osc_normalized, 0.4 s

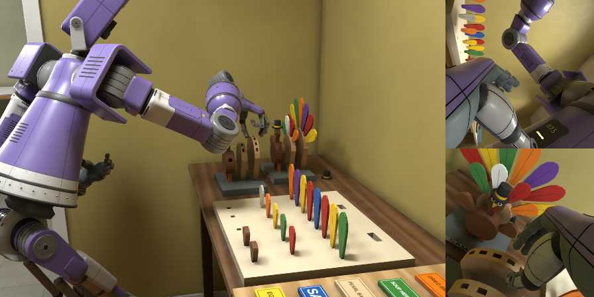R 599 -252 196, 5 -3 -100, 77 -63 6, 36, tips 15 21 125, 23 73 126, 7 72 126, -10 40 65. L 104 34 178, -57 -44 70, -57 82 4, 96, tips 15 12 123, 21 -106 124, 4 -106 125, -13 -107 122. Base. Camera -690 -1204 583, 73 63 -27, 64 -76 -3

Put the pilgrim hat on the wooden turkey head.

[-0.168, -0.314, 0.085, -0.081, -0.001, 0.389, 0.13, 0.000, 0.000, 0.000, 0.000, 0.000, 0.000, 0.000, 0.000, 0.000, 0.000, 0.000, 0.000, 0.000, 0.000, 0.000, 0.000, 0.000, 0.000, -1.00, 0.000, 0.000, 0.000, 0.000, 0.000, 0.000, 0.000, 0.000, 0.000, 0.000, 0.000, 0.000, 0.000, 0.000, 0.000]
